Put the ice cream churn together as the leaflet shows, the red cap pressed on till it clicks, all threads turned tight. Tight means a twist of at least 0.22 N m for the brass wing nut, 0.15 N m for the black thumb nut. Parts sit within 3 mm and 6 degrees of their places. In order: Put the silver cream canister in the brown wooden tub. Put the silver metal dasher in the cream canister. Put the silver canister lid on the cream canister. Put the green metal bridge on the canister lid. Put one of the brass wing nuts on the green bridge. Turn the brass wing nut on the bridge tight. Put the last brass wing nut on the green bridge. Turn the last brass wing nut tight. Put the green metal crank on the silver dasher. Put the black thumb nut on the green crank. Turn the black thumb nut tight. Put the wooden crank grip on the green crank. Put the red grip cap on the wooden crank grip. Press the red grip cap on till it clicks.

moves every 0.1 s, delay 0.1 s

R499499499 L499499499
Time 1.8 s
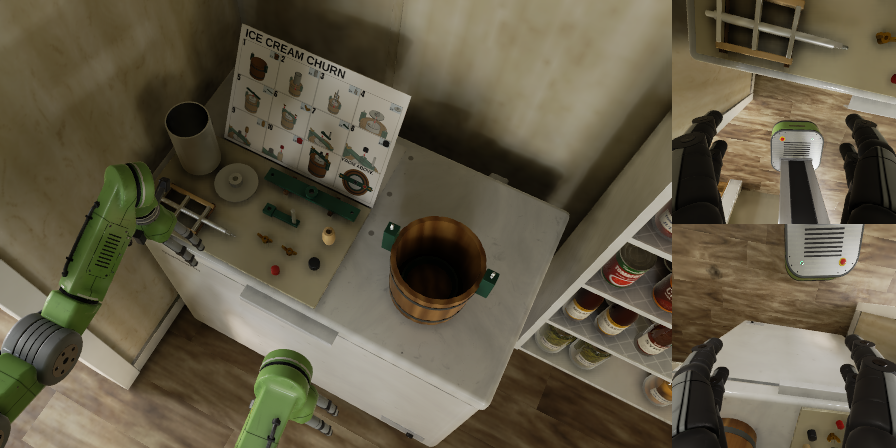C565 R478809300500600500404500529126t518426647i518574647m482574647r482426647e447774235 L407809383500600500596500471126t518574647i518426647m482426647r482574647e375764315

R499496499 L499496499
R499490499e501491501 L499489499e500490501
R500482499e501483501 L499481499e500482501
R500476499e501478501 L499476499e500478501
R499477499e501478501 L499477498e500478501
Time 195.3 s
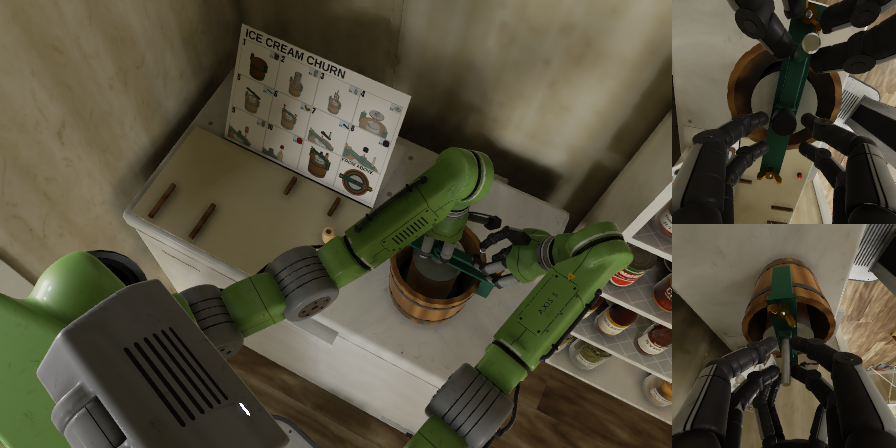C565 R568775363454584530446500416012t518486647i518514647m482514647r482486647e544734288 L545779374500600500473500404034t518525646i518475647m482475646r482525646e482744337

hold
hold
hold
Lt500499500i500503500m500502500r500498500
L499498499t500493498i500512497m500511497r500489497
Lt500496500i500505500m500505500r500496500
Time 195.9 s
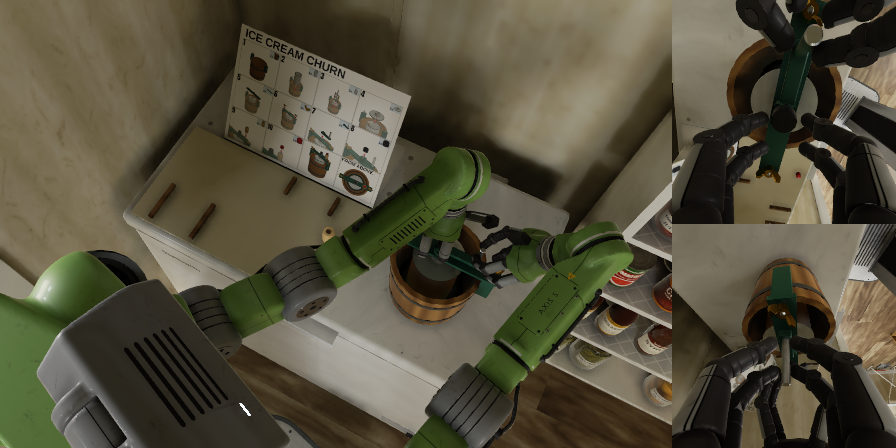C565 R568775363454584530446500416012t518486647i518514647m482514647r482486647e544734288 L545779374500600500473500404032t518525646i518476647m482476646r482525646e482744337

Lt500496501i500504501m500504501r500496501
Lt500503501i500497501m500502502r500499502
Lm500504501r500497501
Lm500505500r500495500
Lm500506500r500494500
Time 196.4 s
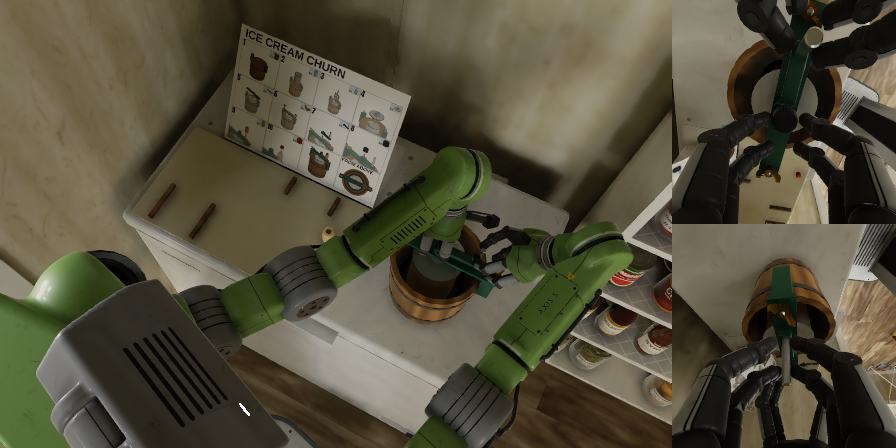C565 R568775363454584530446500416012t518486647i518514647m482514647r482486647e544734288 L545779374500600500473500404029t518524647i518479647m482483647r482518647e482743337

Lm500506500r500494500
Lm500506500r500495500
Lm500506500r500494500
Lm500506500r500494500
Lm500506500r500494500
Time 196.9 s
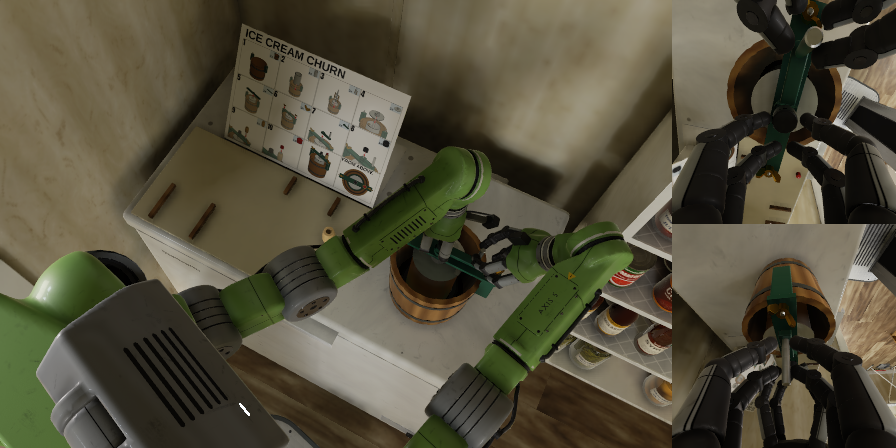C565 R568775363454584530446500416012t518486647i518514647m482514647r482486647e544734288 L545779374500600500473500404030t518524646i518478647m482491647r482510647e482743337

Lt500497500i500505499m500506498r500495498
Lt500483494i500525490m500523486r500478487
Lt500498500i500502500m500502499r500497499
Lt500499500i500502500m500504499r500496499
Lt500486495i500520492m500522488r500479489
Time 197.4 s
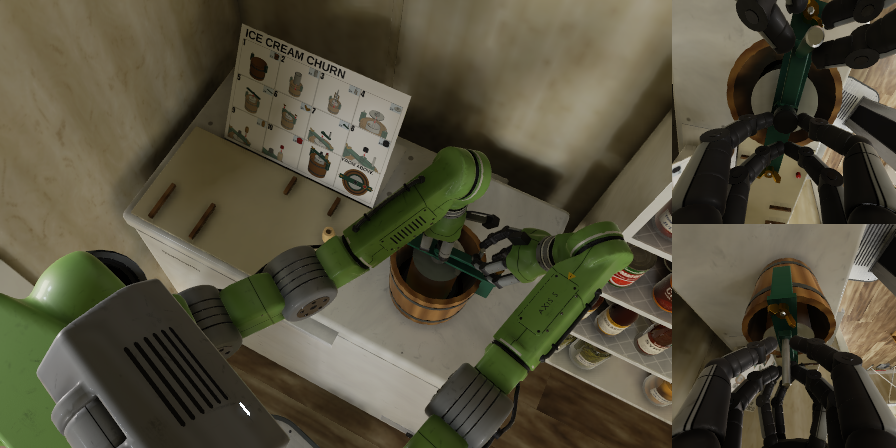C565 R568775363454584530446500416012t518486647i518514647m482514647r482486647e544734288 L545779374500600500473500404023t518521646i518482646m482495647r482507647e482743337

Lt500473487i500538478m500538472r500463473
Lt500468482i500544470m500544463r500457464
L498500499i500543471
L498501499t500469483i500543471r500457465
R496499495 Lt500470484
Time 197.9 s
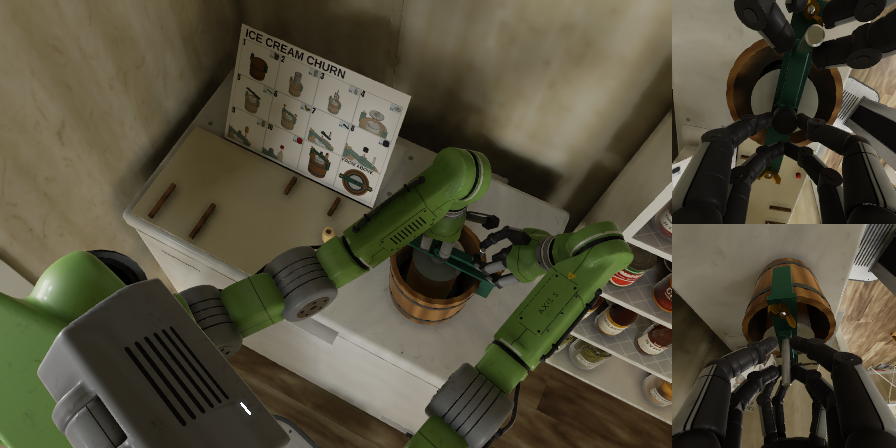C565 R568775363454584530446500416012t518486647i518514647m482514647r482486647e544734288 L545780374500600500473500404018t518518645i518484645m482496646r482505646e482744337

R495499492
R494499491
R494499493 L499500500500504500500
R497500497 L500500503500522500500
R500500501 L501500505500541500500
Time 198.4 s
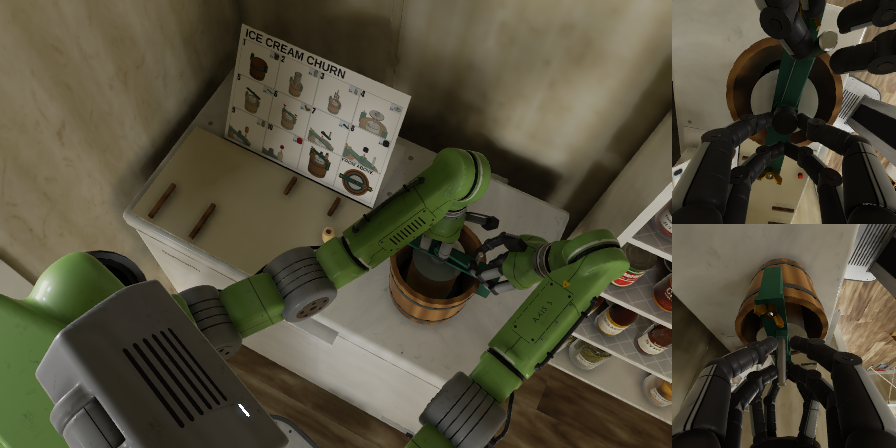C565 R566775360455584530445500416012t518486647i518514647m482514647r482485647e543736285 L545780374500600501467501406018t518518645i518484645m482496646r482505646e482744337

L503500506500550500500
L505500506500552500500
Rm500499499 L505499504500552500500
L505499502500552500500
L506498500500552500500
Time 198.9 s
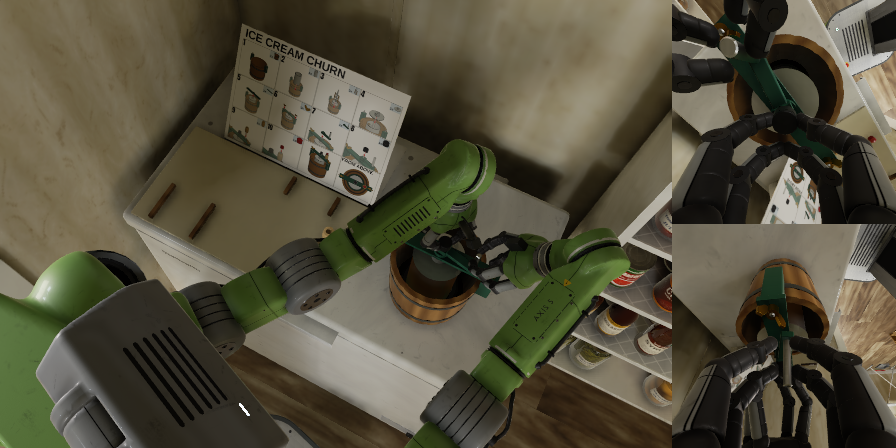C565 R566776361454584530446500416012t518486647i518514647m482515647r482486647e543736286 L548780377500600500405500469018t518517645i518484645m482496646r482505646e484739339

Rm500498499 L507497499500552500500
Rm500497499 L506496498500552500500
Rm500496499 L505496496500549500500
Rm500494498e502500502 L503496497500531499500e503487500
Rm500492498 L500496498500512499500
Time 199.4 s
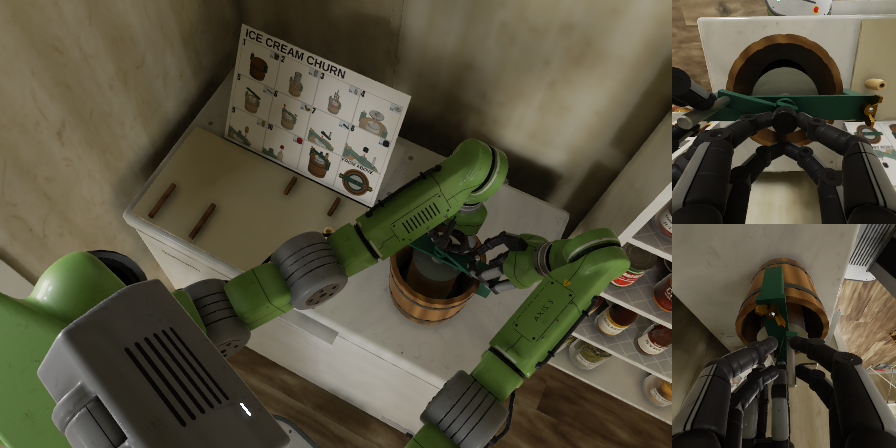C565 R566776361454584530446500416012t518486647i518514647m482519648r482486647e543736286 L552780377499600500417499555018t519518645i518484645m482496646r482505646e486734339

Rm500490497
Rm500489497
Rm500488497 L499497499500503500500
Rm500488496 L500497498500513500500
Rm500488496 L501497497500525500500
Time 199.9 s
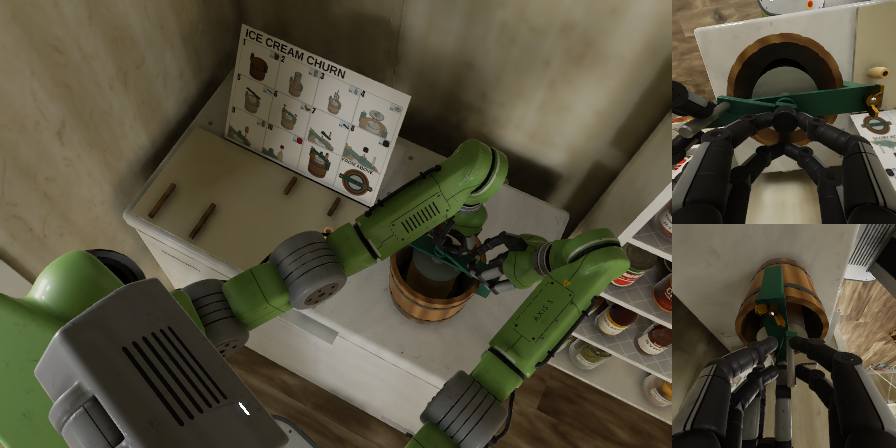C565 R566775361454584530446500416012t518486647i518514647m482518648r482486647e543736286 L552780376500600500423500564018t519518645i518484645m482496646r482505646e486732339

Rm500488496 L501497496500530500500
R500499500m500487496 L501497495500530501500
L500497497500519501500
Rm500486495 L499497499500508500500
Rm500485495
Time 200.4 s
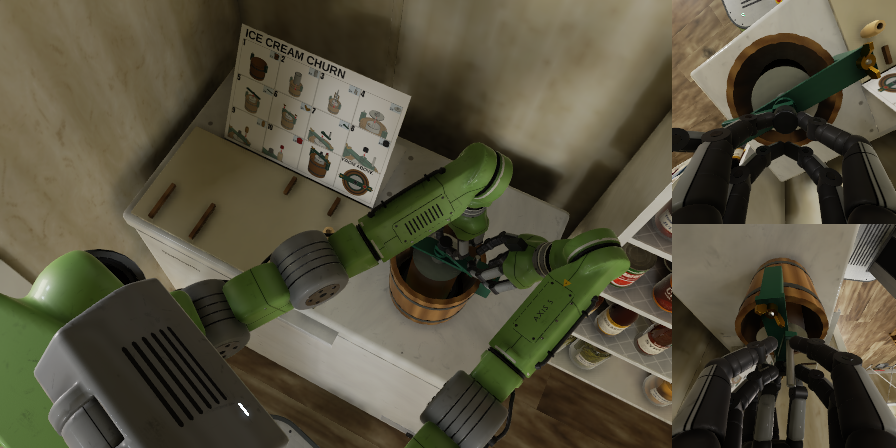C565 R566775360454584530446500416012t518486647i518514647m482517648r482486647e543736286 L553780375500600500452499588018t520518645i518484645m482496646r482505646e486730338

hold
Rm500484494 L498497500500497500500
R502499504 L496497502500479500500i501543471
R504499507m500485494 L494498504500463501500t499476489i501535480m500535475r500465476
L495498503500472501500t500492497i500513495m500513493r500487494
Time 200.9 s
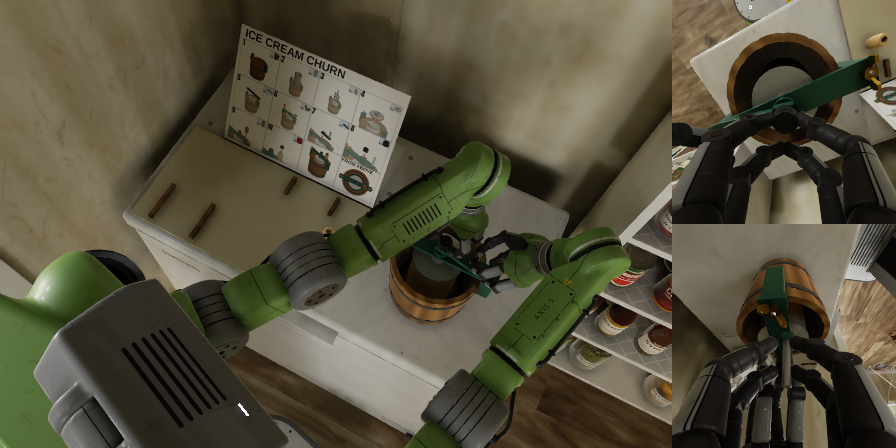C565 R567775361454584530446500416012t518486647i518514647m482512646r482486647e543736286 L553779376500600501435500576018t520518645i518484645m482496646r482505646e486731338

R500499502m500491496 L497498501500489500500t500501500i500500501m500499500r500500501
Rm500494497 Lt500501500i500499500r500501500
R499498499m500496498 L498499499t500501500i500499500m500499500r500502500
Rm500498499 Lt500501499i500499499m500499499r500502499
Rm500500501r500503499 Lt500505500i500496499m500494499r500506499
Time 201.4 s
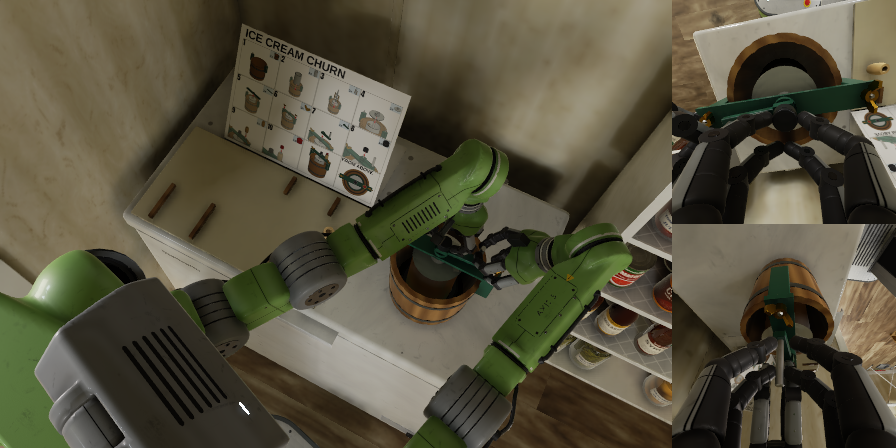C565 R567775363454584530446500416012t518486647i518514647m482506644r482484647e544735287 L552779377500600501422500563025t520521646i518480646m482493647r482508647e486732339

Rm500501501r500504499 Lt499509501i500492500m500487500r500514500
Rm500503501 Lm500483500r500515500
Rm500503501r500504499 Lt499503501i500497501
Rt500497500i500503500m500506501r500501499 L498497499t499501500i500498500m500490500r500508500
Rt500495500i500505500m500509501r500497499 L496487499t499502500i500498500m500492500r500507500
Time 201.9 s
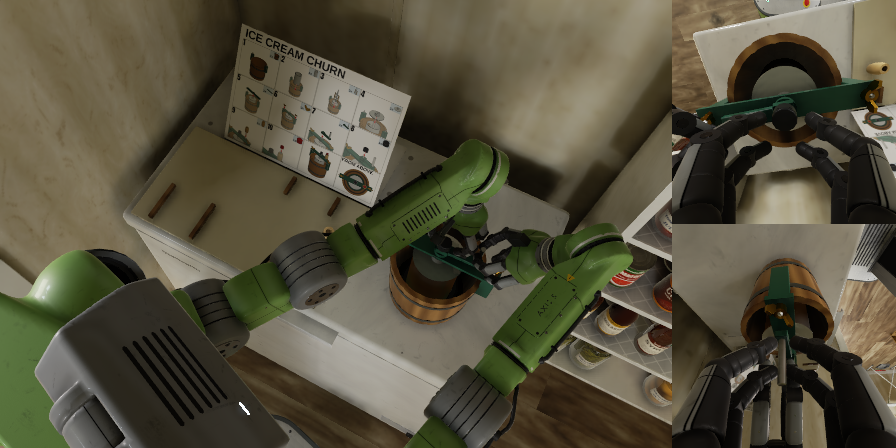C565 R568775363454584530446500416012t518486647i518514647m482511645r482486647e544735287 L552779377500600501422500563040t519529647i518473647m482476646r482524646e486732339

Rm500509501r500496499 L491477500500501500500t500501500
Rm500506501r500496500 L474478502500503500500t500499500
R500499498 L457484504499506500500
R508496493r500498501 L447491507499510501500t500499500
R518493488 L446496511500513501500
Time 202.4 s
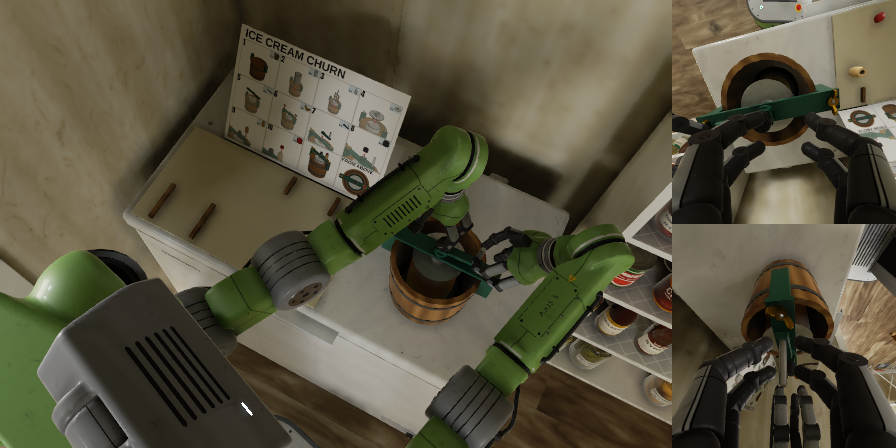C565 R568775362454584530446500416021t518481647i518519647m482519647r482482646e544735287 L540770378501600500426500568041t519529647i518472646m482471646r482529646e479730338

R526492482499502499500 L447501514500515501500
R529493478499505499500 L449505517500517501500
R523497476499511499500 L451511521500518501500
R514502475498515499500 L454517523500519501500
R508503475498517498500 L459525524500519501500
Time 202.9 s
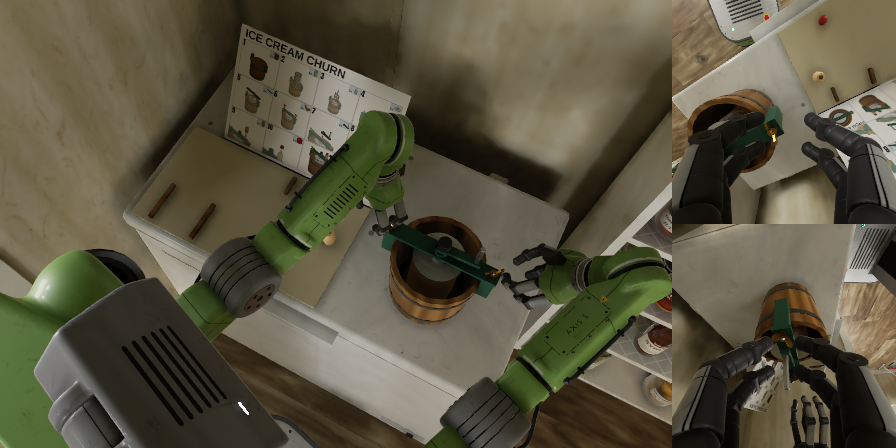C565 R581773352459585533436499423021t518481647i518519647m482519647r482481647e550733283 L514773387501600500450500586041t519529647i518471646m482471646r482529646e460732336

R506503476498518498500e490517479 L465533523500519501500
R506504476498518499500e488513481 L474541521500519501500
R507504477498518499500e489514482 L481546517500518501500e497514504
R508504477498518499500 L488549513501516500500
R508504477498518499500 L492550509501514500500
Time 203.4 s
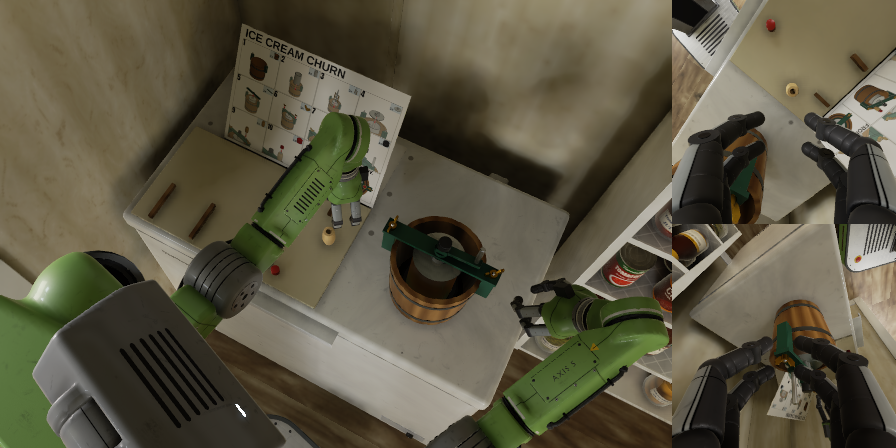C565 R586775340474587542414500448021t518481647i518519647m482519647r482481647e543742271 L499793398499600499482500598041t519529647i518471646m482471646r482529646e452740338

R508504476497518499500 L494551506501512500500
R507504477497517499500 L497549504501509499500
R506503481498514499500 L498542501501505499500
R504502486499510499500 L499532500
R502501492499506499500 L500517500
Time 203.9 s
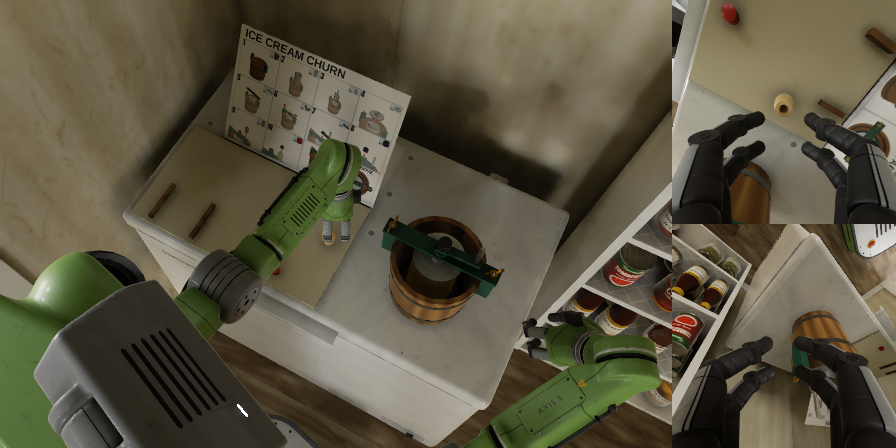C565 R591777329489589545403500476021t518481647i518519647m482519647r482481647e537749263 L497819401500600500499500600041t519529647i518471646m482471646r482529646e451751339

R500500497 L500506499
hold
L499499499
hold
hold
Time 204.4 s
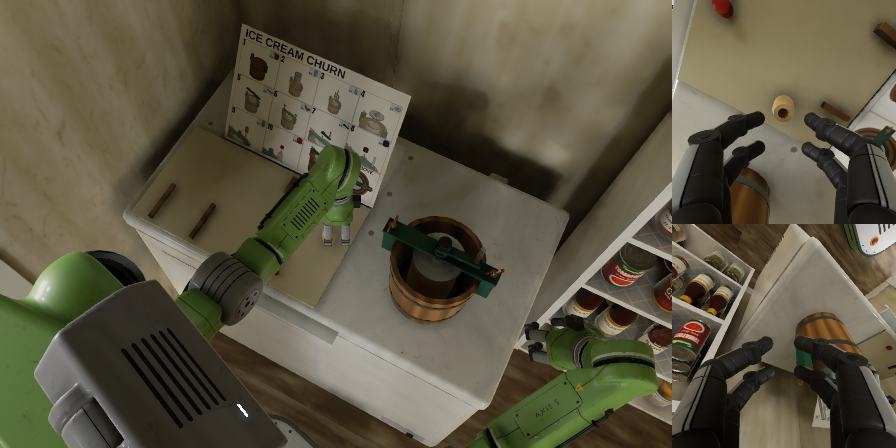C565 R592778328491589544402500479021t518481647i518519647m482519647r482481647e536750262 L497822401500600500499500600041t519529647i518471646m482471646r482529646e451753338

L499511499500499500500
L499522499
L499525499
L500521499
L499512499
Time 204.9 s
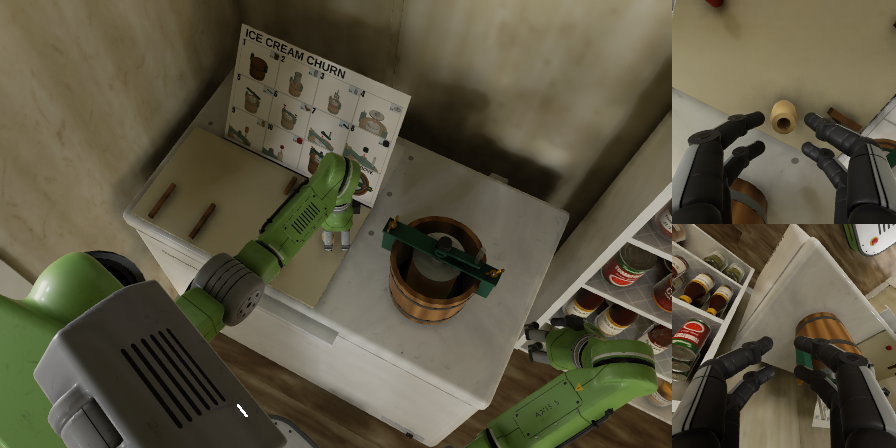C565 R592778328491589544402500479021t518481647i518519647m482519647r482481647e536750262 L497831401500600500498500600041t519529647i518471646m482471646r482529646e452756339

hold
hold
L499499499t500497500i500503500m500502500r500498500
Lt500495500i500505500m500504500r500496500
hold
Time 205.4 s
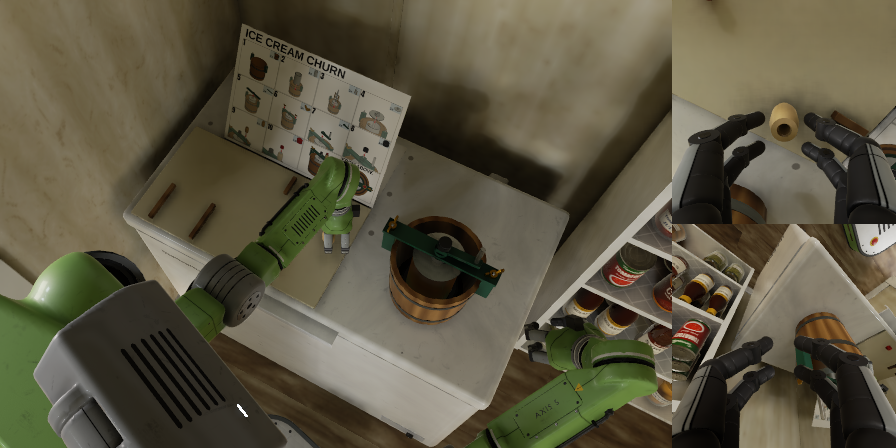C565 R591778328491589544402500479021t518481647i518519647m482519647r482481647e536750262 L497832401500600500498500600039t519527647i518472646m482471646r482528646e452757339

Lt500495500i500505500m500504500r500496500
Lt500495500i500505500m500504500r500496500
Lt500495500i500505500m500504500r500496500
Lt500495500i500505500m500504500r500496500
Lt499500500i500499500m500504500r500496500
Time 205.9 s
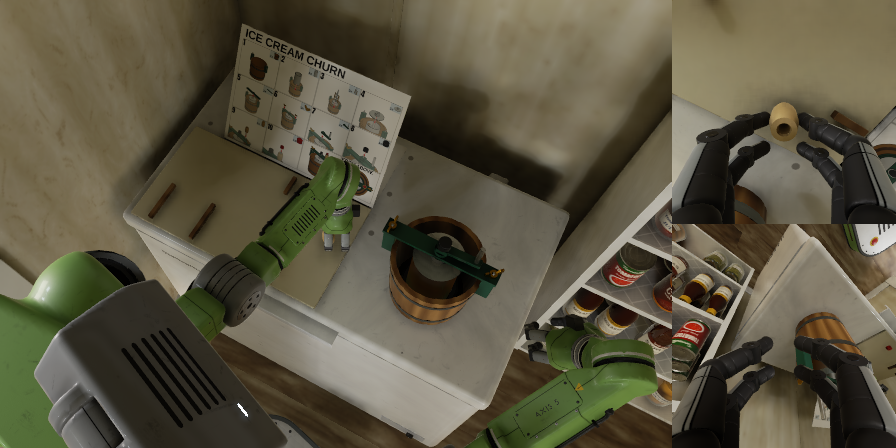C565 R592778328491589544402500479021t518481647i518519647m482519647r482481647e536750262 L497832401500600500498500600026t519520647i518479647m482477646r482522646e452757339

Lt500501500i500499500m500504501r500496501
Lm500504501r500496501
Li500501500m500505500r500496500
Lm500506500r500494500
Lm500506500r500494500
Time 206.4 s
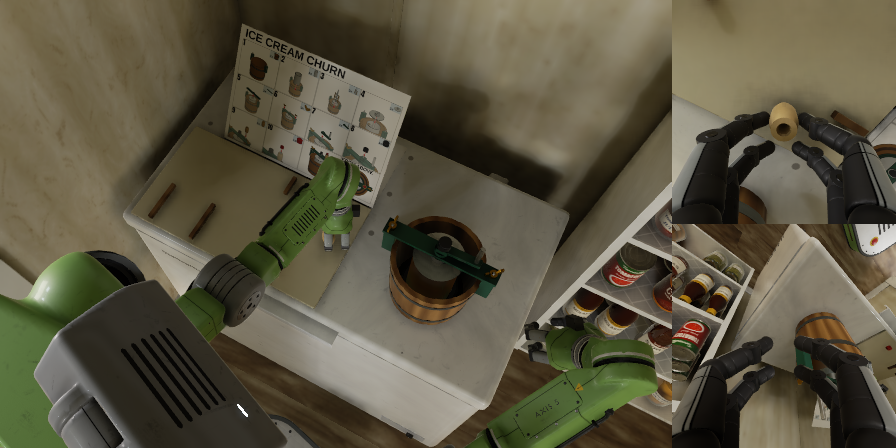C565 R591778328491589544402500479021t518481647i518519647m482519647r482481647e536750262 L497832401500600500498500600027t519521647i518478647m482483647r482517647e452757339

Lm500506500r500495500
Lm500506500r500494500
Lm500506500r500494500
Lm500506500r500494500
Lt500498499i500503499m500502499r500498499
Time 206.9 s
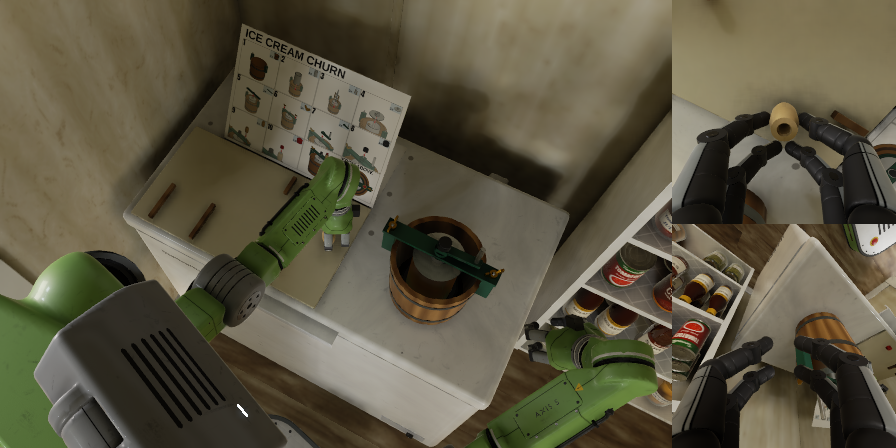C565 R591778328491589544402500479021t518481647i518519647m482519647r482481647e536750262 L497832401500600500498500600027t519521647i518478647m482492647r482508647e452757339

Lt500492498i500511497m500509496r500492496
Lt500487496i500518494m500516492r500485492
Lt500485495i500522492m500519490r500481490
hold
Lt500486494m500518490
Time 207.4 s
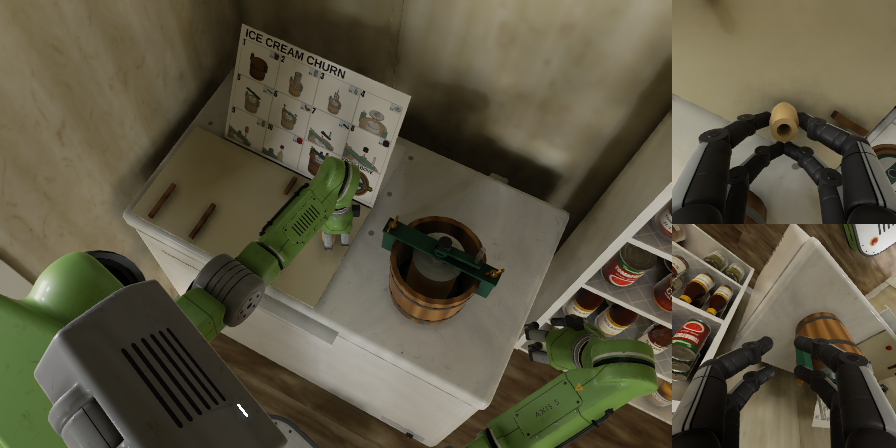C565 R591778328491589544402500479021t518481647i518519647m482519647r482481647e536750262 L497832401500600500498500600022t519519647i518481646m482495646r482506646e452757339

hold
hold
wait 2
L500499499
hold
hold
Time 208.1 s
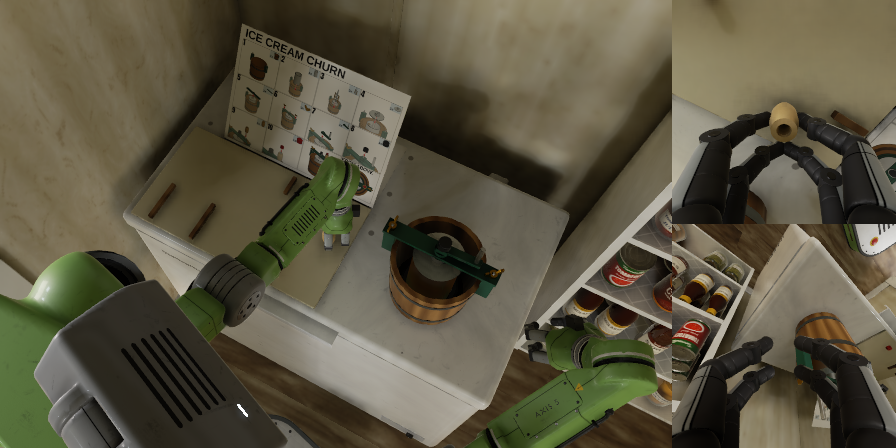C565 R591778328491589544402500479021t518481647i518519647m482519647r482481647e536750262 L497832401500600500498500600022t519519646i518481646m482495646r482506646e452757339

hold
L499487500
L499473499
L500459498
L502451496500501500500
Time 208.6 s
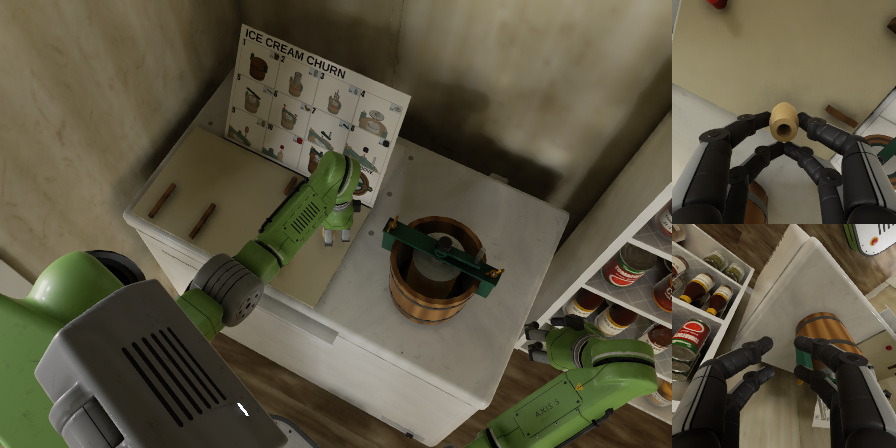C565 R592778328491589544402500479021t518481647i518519647m482519647r482481647e536750262 L497825401500600501498499600022t519519646i518481646m482495646r482506646e451755338

L504447494499502500500
L506447492499503500500
L509448489499503500500
L512450486499503501500
L516452482499503501500
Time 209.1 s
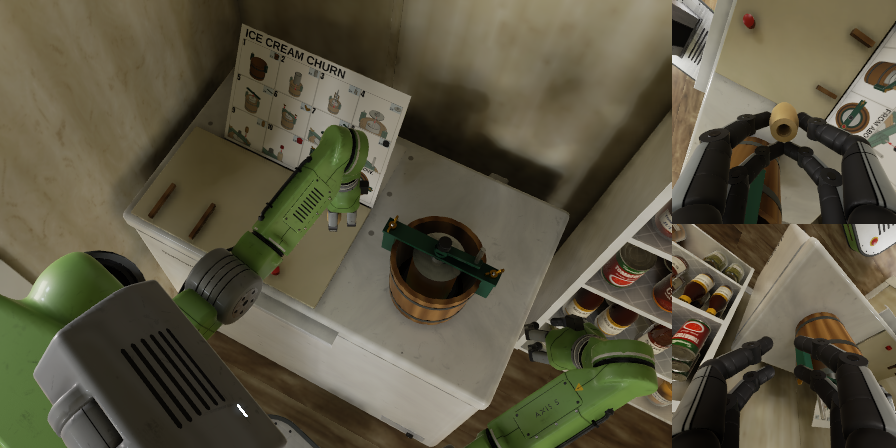C565 R591778328491589544402500479021t518481647i518519647m482519647r482481647e536750262 L501798397501600500502500600022t519519646i518481646m482495646r482506646e452745337

L521454480500504500500
L526459477500504500500
L530463476499504500500
L534467475499504500500
L537471475499504500500
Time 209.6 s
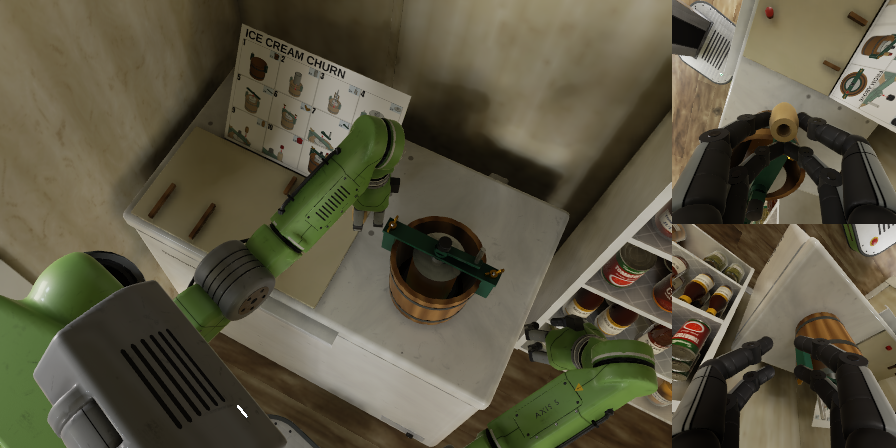C565 R591778328491589544402500479021t518481647i518519647m482519647r482481647e536750262 L515776386500600500509500600022t519519646i518481646m482495646r482506646e458733335

L540475476500504500500
L542478477500504499500
L543481478500504499500
L545483479499503499500
L546484481499503499500
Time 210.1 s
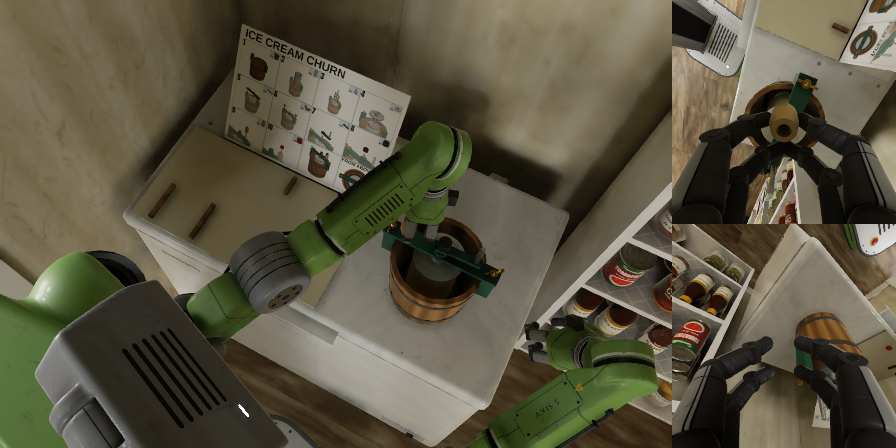C565 R592778328491589544402500479021t518481647i518519647m482519647r482481647e536750262 L538764374500600500516500599022t519519646i518481646m482495646r482506646e472724334

L547486483500503499500
L548489485
L546492487500501499500
L539498490
L528503494
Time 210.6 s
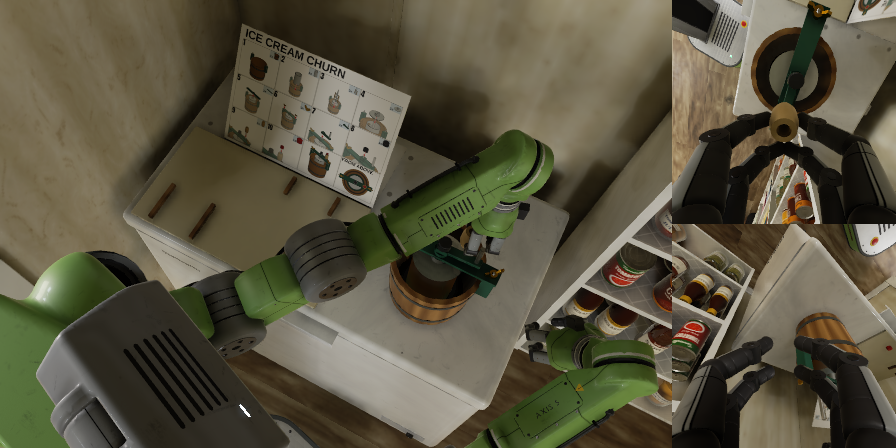C565 R592778328491589544402500479021t518481647i518519647m482519647r482481647e536750262 L563758365499600499520501598022t519519646i518481646m482495646r482506646e493713335

L514504497
hold
hold
hold
hold
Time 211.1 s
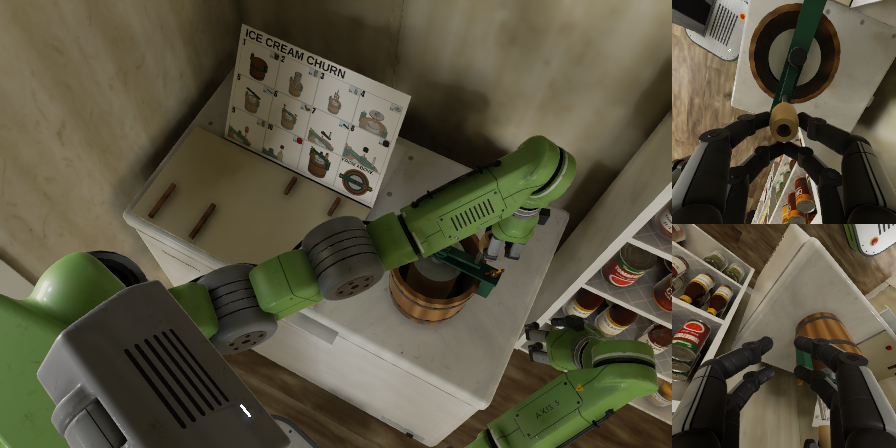C565 R592778328491589544402500479021t518481647i518519647m482519647r482481647e536750262 L569759364500600499520501598022t519519646i518481646m482495646r482506646e499711335

L498500500500500499500
hold
L497501501
L496504501
L496509500
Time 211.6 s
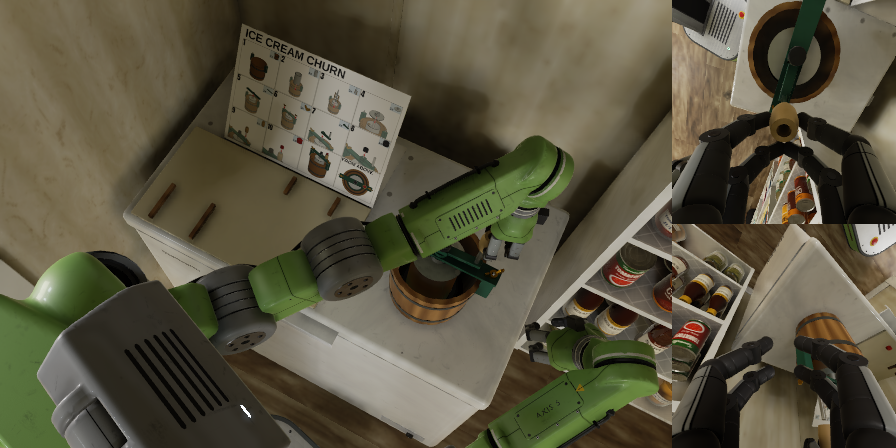C565 R592778328491589544402500479021t518481647i518519647m482519647r482481647e536750262 L569760365501600499520501598022t519519646i518481646m482495646r482506646e498712335

L497513500
L497516500
L498518499
L498521499
L497523499
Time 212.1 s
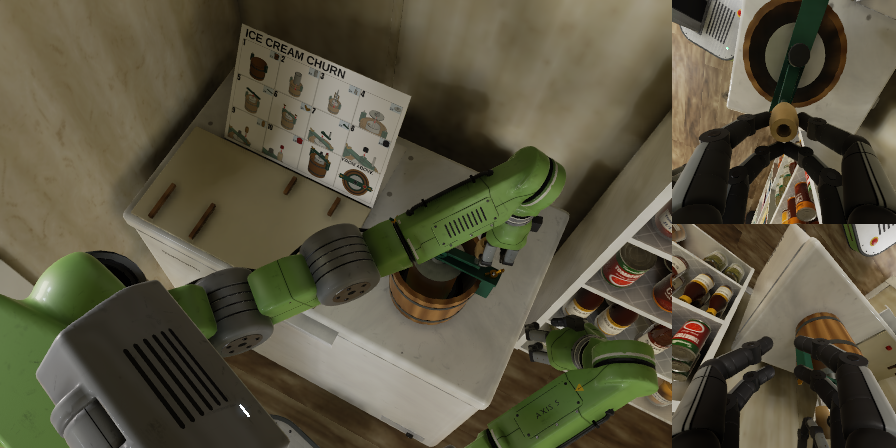C565 R592778328491589544402500479021t518481647i518519647m482519647r482481647e536750262 L569768365501600499520501598022t519519646i518481646m482495646r482506646e498717335

L496522499
L496516499
L497508499
hold
hold
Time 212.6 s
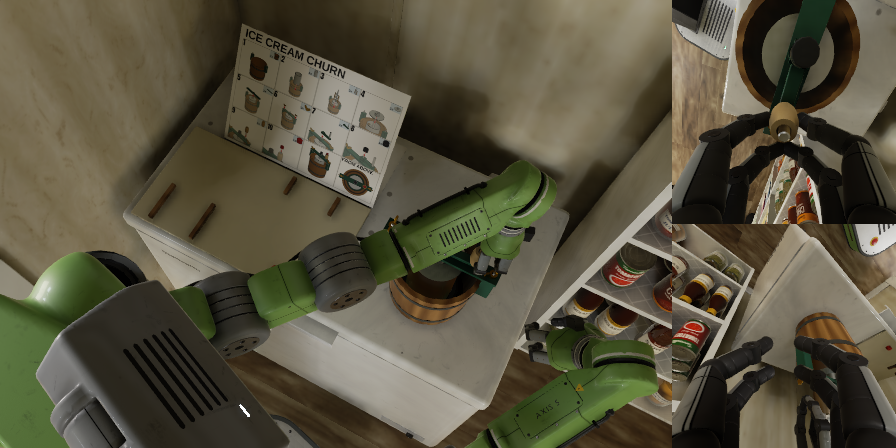C565 R592778328491589544402500479021t518481647i518519647m482519647r482481647e536750262 L569777364501600499520501598022t519519646i518481646m482495646r482506646e497724335

hold
Lt500493498i500511497m500509496r500491496
Lt500500501i500501500m500501500r500499500
Lt500501500i500499500m500499500r500501500
Lt500501500i500498500m500499500r500502500
Lt500502499i500498500m500498499r500502499
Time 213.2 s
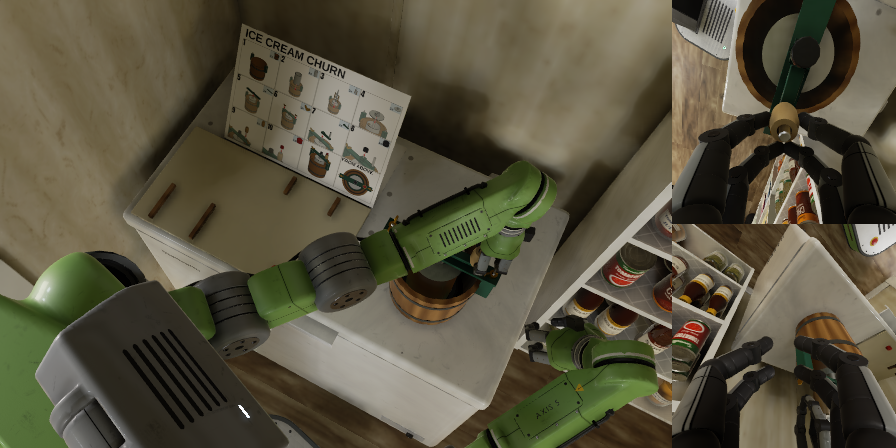C565 R592778328491589544402500479021t518481647i518519647m482519647r482481647e536750262 L569777364501600499520501598025t519521647i518480647m482494647r482507646e497724335

Lt500502500i500498500m500498500r500502500
Lt500509500i500492500m500487500r500513500
Lt500509500i500491500m500480501r500519501
Lt500506500i500494500
Lt500501500i500499500
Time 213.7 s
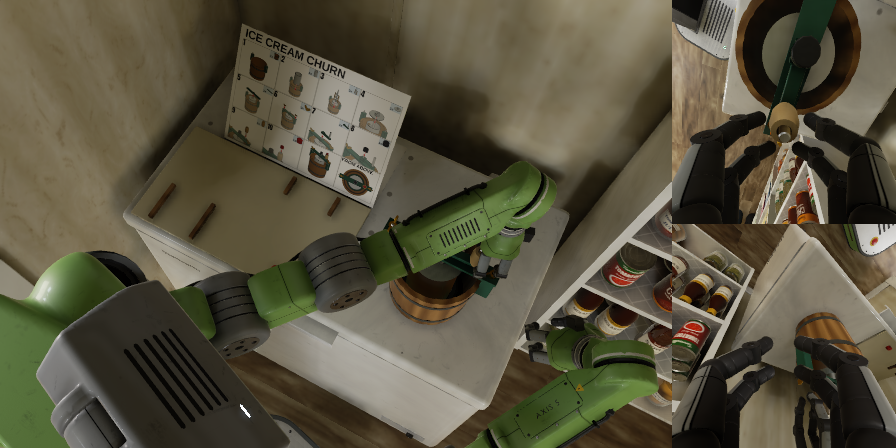C565 R592778328491589544402500479021t518481647i518519647m482519647r482481647e536750262 L569777364501600499520501598042t519529647i518471647m482480647r482521647e497724335

Lt500498500
hold
L498492500
L497478500
L492466500t500496500i500505500m500504500r500496500
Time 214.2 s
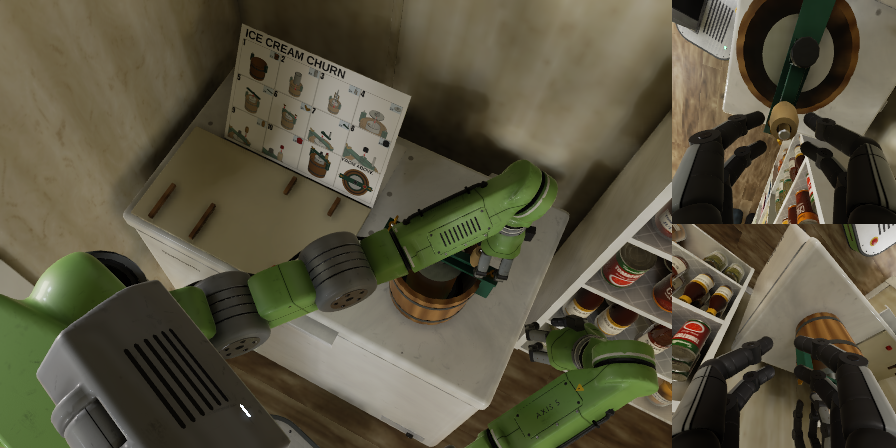C565 R592778328491589544402500479021t518481647i518519647m482519647r482481647e536750262 L569775364501600499519501598041t519528647i518471647m482472647r482528647e497723335

L483461499t500496499i500507498m500507498r500493498
L469469500500499500500t500498500i500503500m500503500r500497500
L454487501500498500500t500498500i500504499m500504499r500496499
L445504502500496501500t500493499i500510498m500510498r500491498
L444513502500495501500t500499500i500502500m500502500r500498500
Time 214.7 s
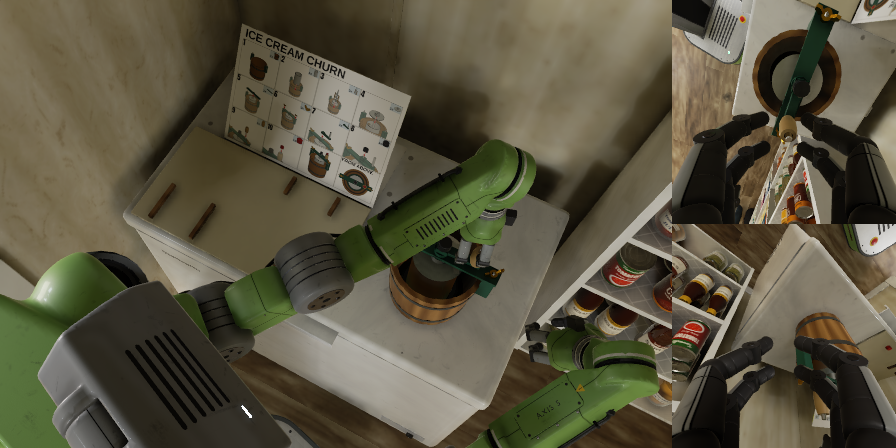C565 R592778328491589544402500479021t518481647i518519647m482519647r482481647e536750262 L552762365502600500516500599028t519523646i518479646m482479646r482521646e483724333

Re501501501 L446518503500494501500i500497501m500497501r500503501e459518492
L447522504499494502500e461517492
L449525505499494502500e462519492
L450528506500493502500
L451529507500492502500
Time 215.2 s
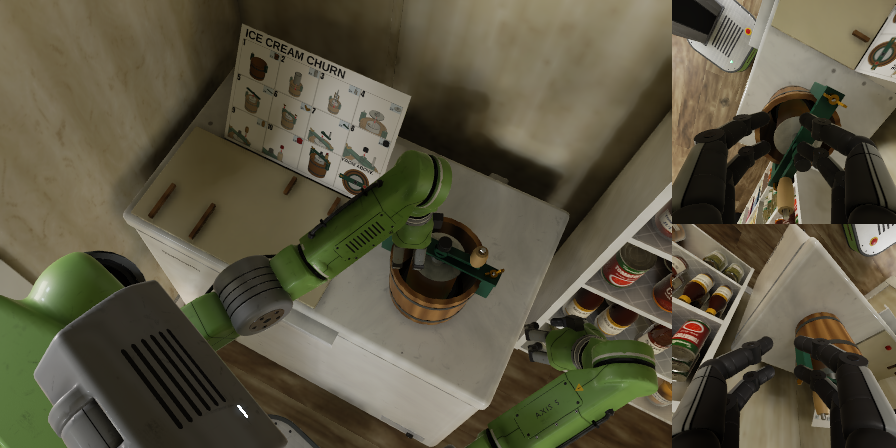C565 R592778328491589544402500479021t518481647i518519647m482519647r482481647e536751262 L527772367502600500506500600031t519524646i518476647m482477647r482523647e465732328

L451530507500492501500
L452532508500492501500
L454533508500493501500
L456534509500493501500
L457534510500493501500
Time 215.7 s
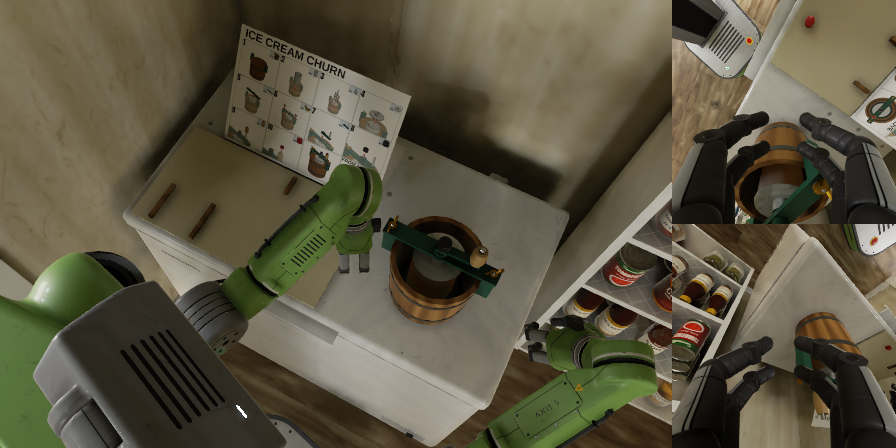C565 R591778328491589544402500479021t518481647i518519647m482519647r482481647e536751262 L503789371502600500492500600032t519524646i518476647m482477647r482524647e447745322

L458536510500493501500
L459537510500493501500
L461538511500494501500
L463538512500494500500
L465540512500495500500
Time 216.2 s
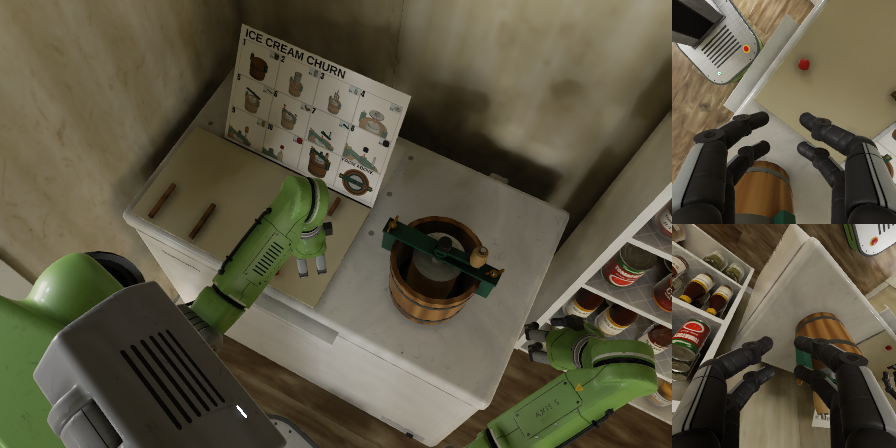C565 R591778328491589544402500479021t518481647i518519647m482519647r482481647e536751262 L482808377501600500480500598032t519524646i518476647m482477647r482524647e435757316

L467541512
L473538511501498501500
L481533508
L489522504
L495510501
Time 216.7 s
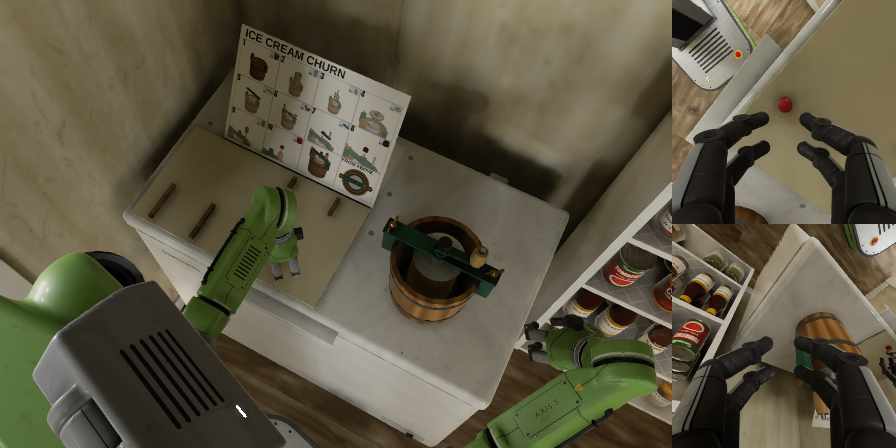C565 R591778328491589544402500479021t518481647i518519647m482519647r482481647e536751262 L468828382500600500475500597032t519524646i518476647m482477647r482524647e431765314

hold
hold
hold
L499506499500499500500
L499514498500497500500
L499517498
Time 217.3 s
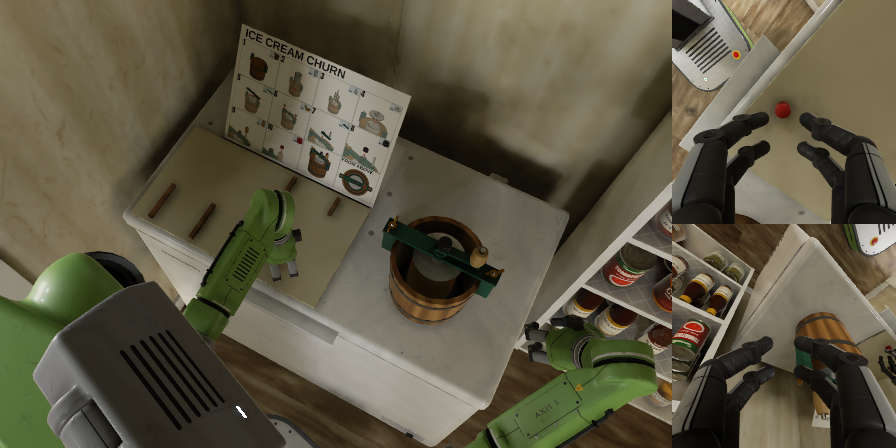C565 R591778328491589544402500479021t518481647i518519647m482519647r482481647e536751262 L467831382500600500475500597032t519524646i518476647m482477647r482524647e431766314

L500514499
L500508499500499499500
hold
hold
Lt500498500i500503500m500503500r500497500
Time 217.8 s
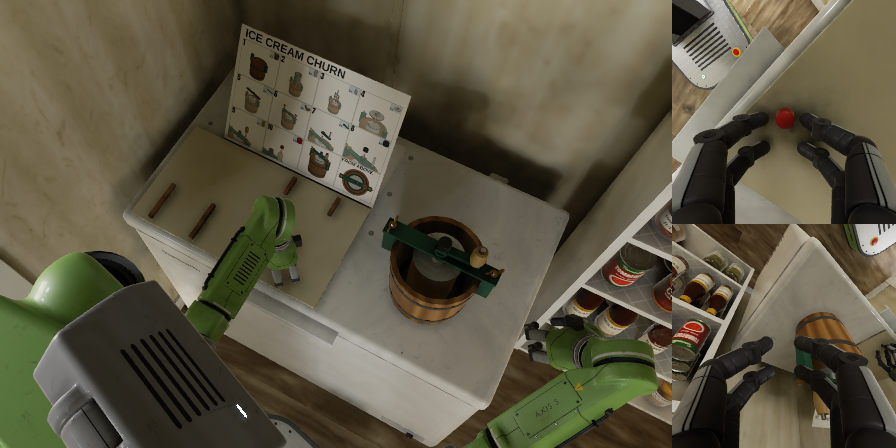C565 R591778328491589544402500479021t518481647i518519647m482519647r482481647e536751262 L467837382501600500472500596032t519524646i518476647m482477647r482524647e431768314

L499499500t500496500i500505500m500505500r500495500
Li500505500m500505500r500495500
Lt500496501i500505500m500505500r500495500
Lt500496501i500505500m500505500r500495500
Lt500496500i500505500m500505500r500495500
Lt500494500i500505500m500506500r500495500
